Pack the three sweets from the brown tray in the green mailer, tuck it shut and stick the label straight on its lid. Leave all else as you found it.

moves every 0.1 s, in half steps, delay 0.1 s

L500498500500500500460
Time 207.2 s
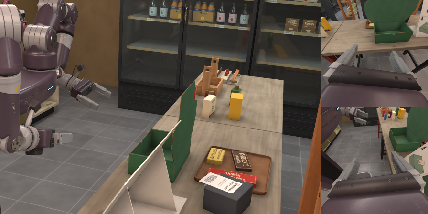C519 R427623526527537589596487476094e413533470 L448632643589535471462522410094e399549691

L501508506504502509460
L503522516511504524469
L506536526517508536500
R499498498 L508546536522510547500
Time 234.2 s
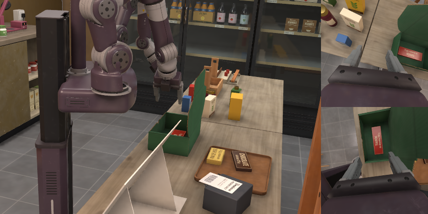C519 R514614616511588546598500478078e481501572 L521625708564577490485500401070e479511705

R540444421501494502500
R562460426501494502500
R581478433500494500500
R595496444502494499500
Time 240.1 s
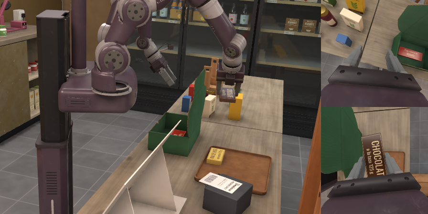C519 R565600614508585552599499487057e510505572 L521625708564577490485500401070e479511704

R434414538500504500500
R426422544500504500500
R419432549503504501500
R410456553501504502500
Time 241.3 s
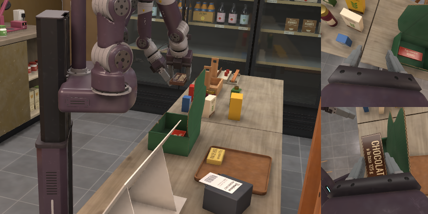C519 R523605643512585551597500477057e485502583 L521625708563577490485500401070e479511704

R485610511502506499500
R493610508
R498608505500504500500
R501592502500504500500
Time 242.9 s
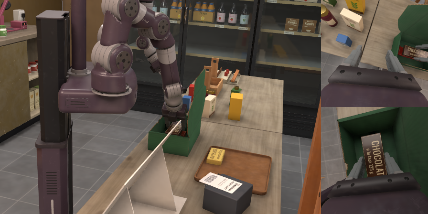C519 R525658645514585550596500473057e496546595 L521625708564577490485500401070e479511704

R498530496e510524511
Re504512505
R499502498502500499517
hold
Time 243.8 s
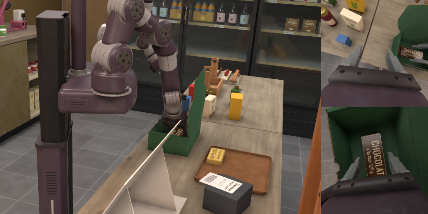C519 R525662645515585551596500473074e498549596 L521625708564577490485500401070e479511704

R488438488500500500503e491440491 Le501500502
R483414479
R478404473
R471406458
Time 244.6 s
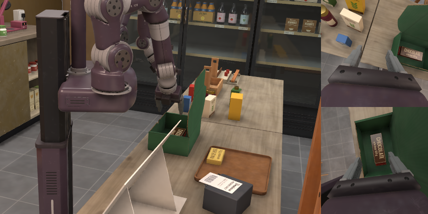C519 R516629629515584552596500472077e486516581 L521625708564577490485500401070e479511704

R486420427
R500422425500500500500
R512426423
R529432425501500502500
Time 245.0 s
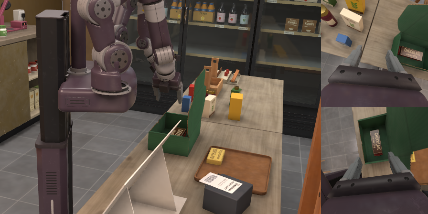C519 R515612614516584552596499472077e480501570 L521625708564577490485500401070e479511704

R545440426
R564456430
R579472434500500500500
R591492444
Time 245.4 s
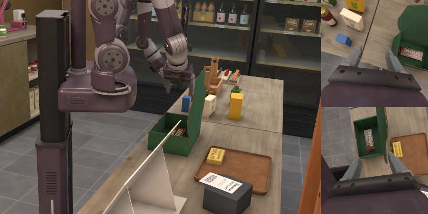C519 R527602599515583553596500473077e485494564 L521625708564577490485500401070e479511704

R598510454
R597534467
R590552480499500498500
R579570494
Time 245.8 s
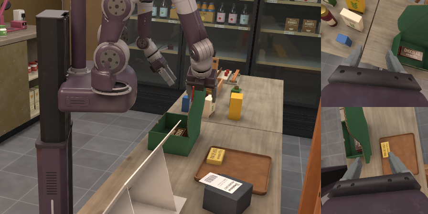C519 R549610593514584553596501473077e503501562 L521625708564577490485500401070e479511704

R565582502
R550592512501502497500
R537596518
R526598523
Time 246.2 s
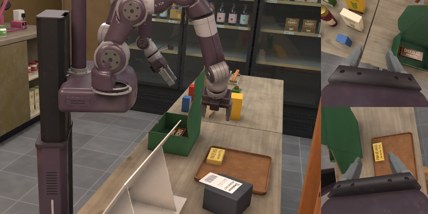C519 R559627595514583554596501473077e520517563 L521625708564577490485500401070e479511704

R518598525
R510584522
R505566515
R501536506
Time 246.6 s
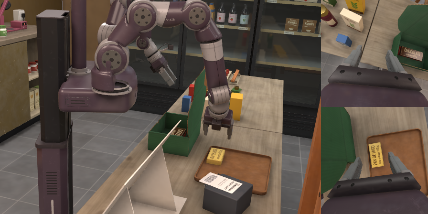C519 R562645600515583553596501473077e528533566 L521625708563577490485500401070e479511704

hold
R499500498
hold
R500504500500500500487
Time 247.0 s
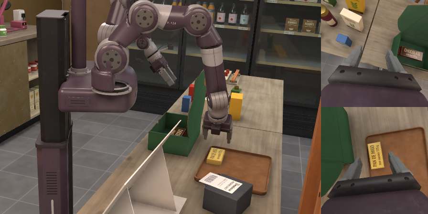C519 R562647601515583553596500472077e528534567 L521625708564577490485500401070e479511704

R502526508
R504548518
R503558521
R504554518
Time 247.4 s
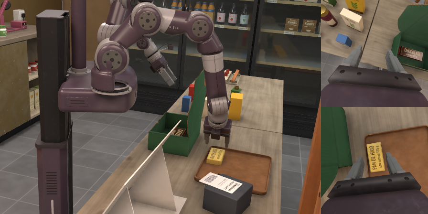C519 R563655604515583553596500473064e531542569 L521625708564577490485500401070e479511704

R503544512
R502536508
R500528504
R498520501
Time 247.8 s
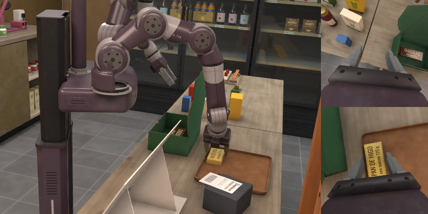C519 R563664606515583553596500473064e532550571 L521625708564577490485500401070e479511704

R499510498
hold
hold
hold
R499498498
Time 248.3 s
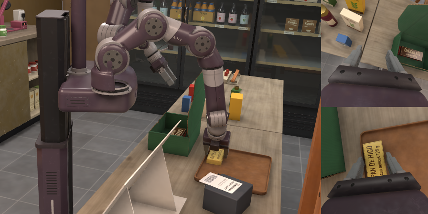C519 R563665606515583553596500472064e533552571 L521625708564577490485500401070e479511704

hold
R507498497
R514498493
R511506495
R503514496
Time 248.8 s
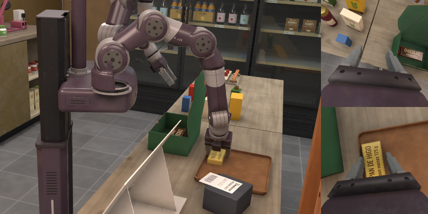C519 R566666606515583553596500473064e533552571 L521625708564577490485500401070e479511704

hold
R499502498
hold
hold
R499498498500500500470
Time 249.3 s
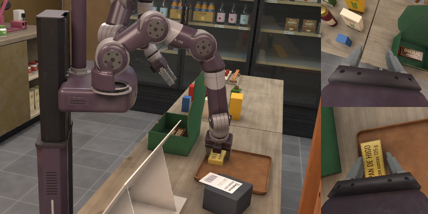C519 R566667606515583553596500472064e534554571 L521625708564577490485500401070e479511704

hold
hold
hold
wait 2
R499472498
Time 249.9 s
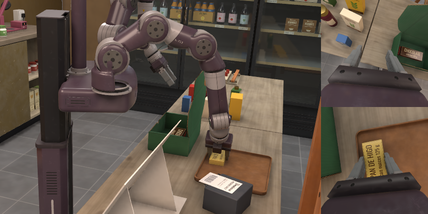C519 R566667606515583553596500472055e534554571 L521625708564577490485500401070e479511704

R498444496
R496424495
R491416491
R487404482
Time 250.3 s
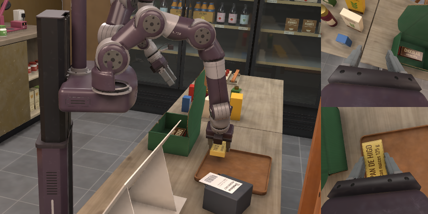C519 R565651604516583553596500472055e530541570 L521625708564577490485500401070e479511704

R482396475
R471394472
R464396471
R454400469
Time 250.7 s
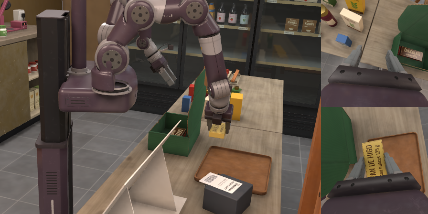C519 R559629598516583553596499472055e521521566 L521625708564577490485500401070e479511704

R448402469
R438408472
R430414473
R419424479
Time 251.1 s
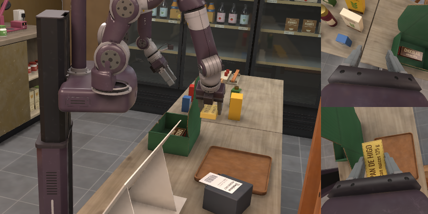C519 R548613593516583553596499472055e505504562 L521625708564577490485500401070e479511704

R408436488
R401454505
R398476524
R409504550e449490519
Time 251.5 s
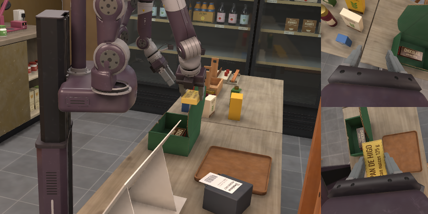C519 R529603594516583553596499472055e485495562 L521625708564577490485500401070e479511704

R427530570e488508530
R452548580e512528539 Le500500500
R471558584
R486562586
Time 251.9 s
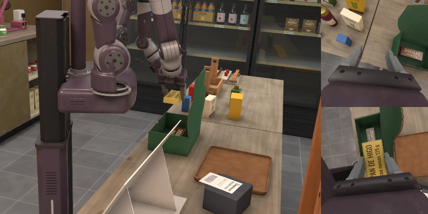C519 R518614613515584553596500472055e485500570 L521625708563577491485500401070e479511704

R494564585
R501564586
R508562587
R514562586
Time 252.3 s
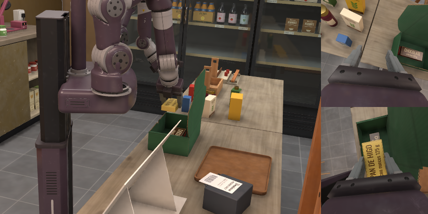C519 R518626629515583553596500472055e491513583 L521625708564577491485500401070e479511704

R517562583
R515552570501500497500
R510540555
R505520529
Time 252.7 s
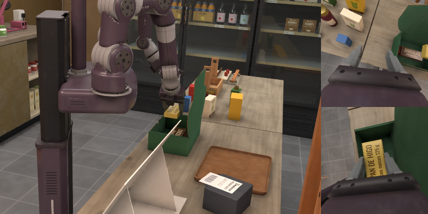C519 R521639646515584553596500472055e495525595 L521625708563577490485500401070e479511704

hold
hold
hold
R504520498
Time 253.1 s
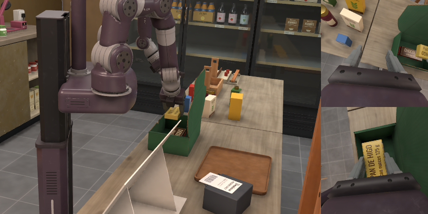C519 R522639646516583553596500472055e495526596 L521625708564577490485500401070e479511704

R511542499
R513556498
R512560497
R508558494
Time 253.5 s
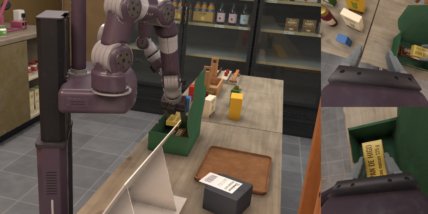C519 R524651646515583553596500473055e500536599 L521625708564577490485500401070e479511704

R504552494
R500538496
R499526498
R499512498
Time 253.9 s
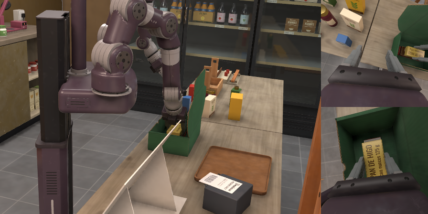C519 R525659646516583553596500472055e502544600 L521625708564577490485500401070e479511704

R498504496500500500517
hold
hold
R497498499
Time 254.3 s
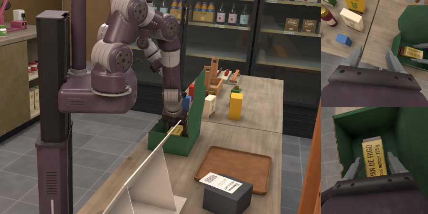C519 R525659646515583553596500472072e502545600 L521625708564577490485500401070e479511704

hold
R499498498
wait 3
R492472493
R485446487
R475424481
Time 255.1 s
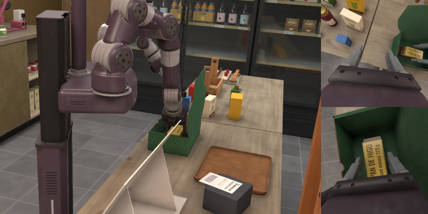C519 R524656645516583553596500472072e500540599 L521625708563577490485500401070e479511704

R468416475
R463428473e467432473
R463452478e473454480
R476476487e485476492 Le500500500
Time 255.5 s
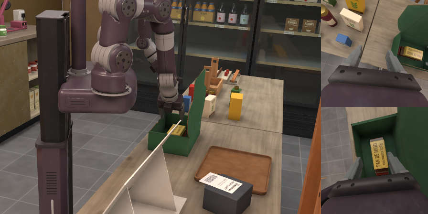C519 R518641640516583553596499472072e493526593 L521624708564577490485500401070e479511705

hold
R497498499
hold
hold
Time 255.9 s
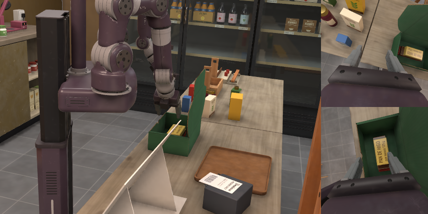C519 R516639639516583553596500472072e493525593 L521625708564577490485500401070e479511704

B497505496
B491513490
B485523482
B480532475
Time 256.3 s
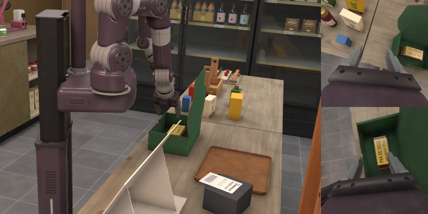C519 R514639640516583553596500471072e488525596 L521625708563577489483501401070e478511708

B474540468
B470546463
B467552459
B465556456
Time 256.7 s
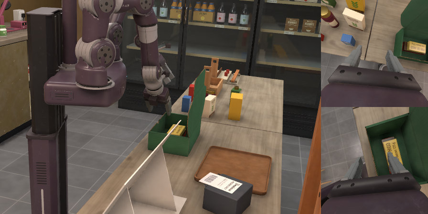C519 R502639652522583551592500460072e473525609 L517624719562577482472500404070e475511722

B464558455
B464559454
B464557455
B466554457
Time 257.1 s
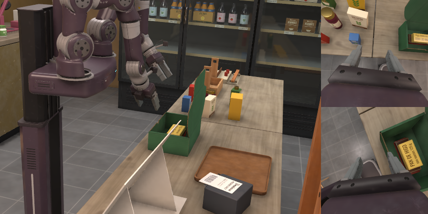C519 R491639667529583547586500448072e456525628 L514625732559577474459500409070e472511740

B469549461
B473543466
B477535472
B483527479
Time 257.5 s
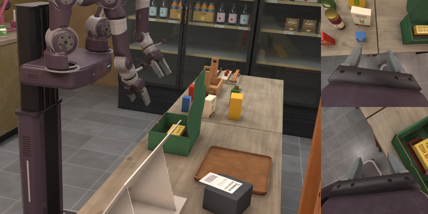C519 R483639680534583544580499440072e445525644 L512625742556576468450500413070e472511753

B489517486
B495508494
hold
hold
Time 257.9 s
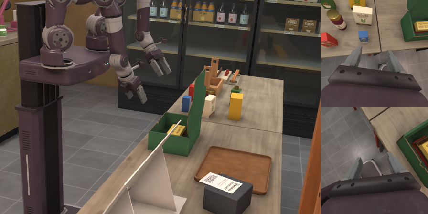C519 R481639683535583543578500438072e443525648 L512625744555576467448500414070e473511756

hold
hold
hold
hold
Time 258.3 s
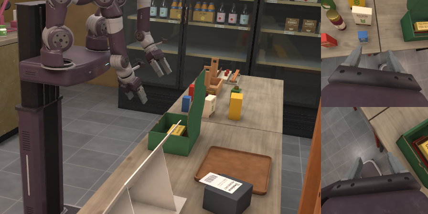C519 R482639683535583543578500438072e443525648 L513625744555577467448500414070e473511757

hold
hold
R517480490503496501508 L520496477504510494524
R539458479504490503500 L546492456508522485500
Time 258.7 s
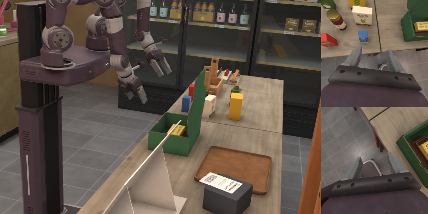C519 R482639682534583544579500438077e444524647 L513625743555576467448501415072e474511756

R556440469502484504500 L566490438512532479500
R563432461500482504500 L579488427514536473500
R564426458494480505500 L583486423515538471500
R564424457486480504500 L580484422515538471500
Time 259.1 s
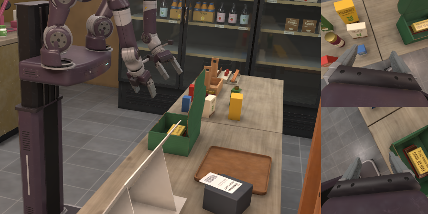C519 R494626676527584548585503447080e451513641 L528623730558571460431517430094e482514746

R562424453478482500500 L579484423516538473500
R560426449471484494500 L579484423514540473500
R561424447464490488500 L579484423513540472500
R560422445459496484500 L579486423515540471500
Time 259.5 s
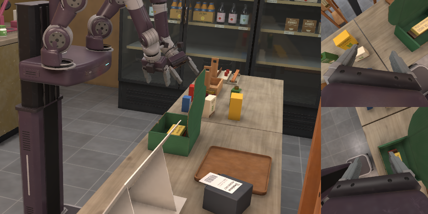C519 R508609665523592533591492460080e451502638 L547620712558564450419541458094e489518736

R558420440458502476500 L580486422515538471500
R553420431458504467500 L577486424513538472500
R547430418461502463500 L564486434513532476500
R541444410466500461500 L549488450511524481500
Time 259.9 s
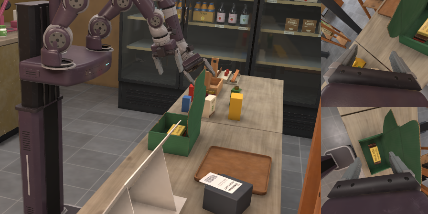C519 R520593650542591505586462465080e443496638 L563618697555559441420558484094e496524728

R532466414478496464500 L527492472506514488500
R527486425488492470500 L508496489
R528498429496486473500
R536506426506476471500
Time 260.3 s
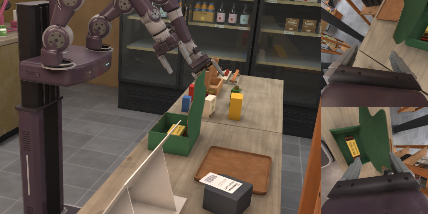C519 R526590636560580499577442473080e440497632 L567618693554558439422562491094e497525727

R536510426513472467500
R533508438518472472500
R523504460515478480500
R508500483508490489500
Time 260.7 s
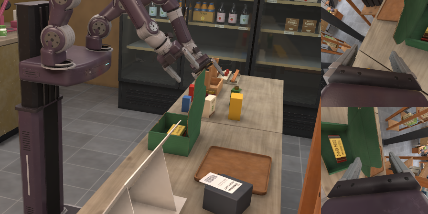C519 R533592622573566518569430481080e446502621 L567618693554558439423563490094e497525727

R498498496
R496496502501500497500
hold
hold
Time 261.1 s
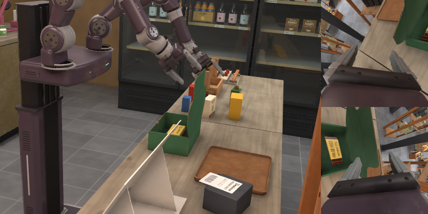C519 R534592621574563522567428481080e447503620 L567617694554558439423563490094e497525727

hold
R508514503501500502500
R517528508501500506500
R525538510502502508500
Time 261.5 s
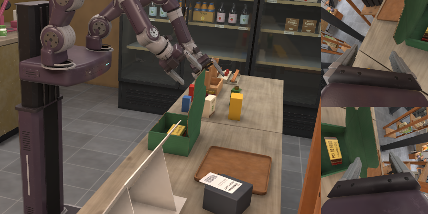C519 R535594622574564522568429481080e450505619 L567618693554558439423563490094e497525727

R529540510502502508500
R527538510503502505500
R518528509502502504464
R494514510
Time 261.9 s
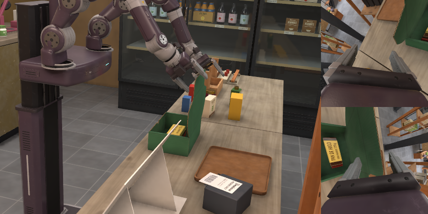C519 R542602624570568522571433479075e457511620 L567618693554558439423563490094e497525727

R471502509500500500461
R461506512
R465512510499500498490e481506507 Le504502498
R476514509496500486490
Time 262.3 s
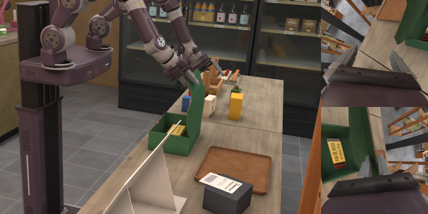C519 R536604626570568522571433479014e454510621 L567617693554558439423563490094e497525727

R486514507493500470493
R491514504488500455493
R491512500485500445500
R493514499483502441500
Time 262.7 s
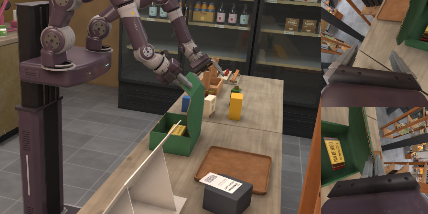C519 R534607628583552519555418484008e452518622 L567618693554558439423563490094e498525727

R494514496483502441500
R495516498483502441500
R495516498483500441500
R497518499483500441500
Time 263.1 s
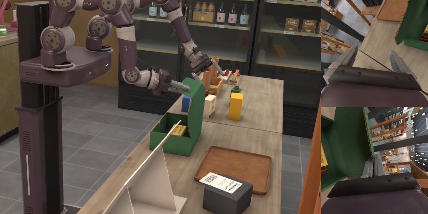C519 R533610628598516514517402495007e459537622 L567618694554558439423563490094e498525727

R497518499484500443500
R495516498487500453500
R495512498491500467500
R496504497498500492500
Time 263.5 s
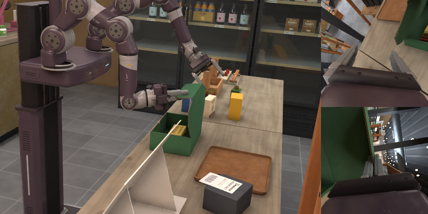C519 R533613628597481514480402506007e464558621 L567618693554558439423563490094e497525727

R497496499506500517500
R497490499511500537500
R496486500512500545500
R497484499514500549500
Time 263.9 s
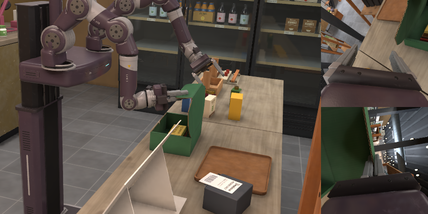C519 R532612628599499514499400501007e461545621 L567618693554558439423563490094e497525727

R501484497516500548540
R504482498516500548540
R504480498514500544540
R501482497511500537516
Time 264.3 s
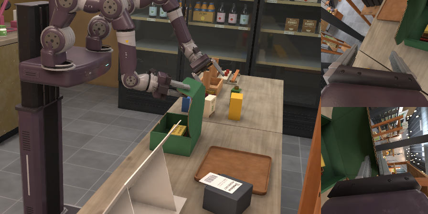C519 R533609627594531515533406490049e455526622 L567618693554558439423563490094e498525727

R501486497507500530500
R499490498503500516500
R495494498501500506500
R473482495
